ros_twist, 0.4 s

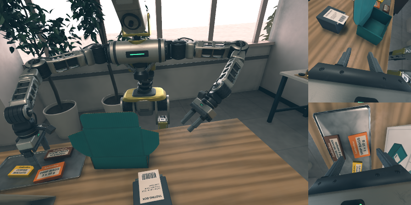R 495 -383 109, 0 0 -100, 96 29 0, 97. L 384 224 159, 27 -72 -65, -94 -35 0, 50. Base. Camera 943 115 584, -88 -5 -48, -2 100 -6

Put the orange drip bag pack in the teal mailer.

right_twist: {linear: {x: 0.001, y: -0.003, z: -0.104}, angular: {x: 0.00, y: 0.00, z: 0.00}}
right_gripper: {position: 0.091}
left_twist: {linear: {x: 0.000, y: 0.000, z: 0.000}, angular: {x: 0.00, y: 0.00, z: 0.00}}
left_gripper: {position: 0.050}
cmd_vel: {linear: {x: 0.000, y: 0.000}, angular: {z: 0.000}}
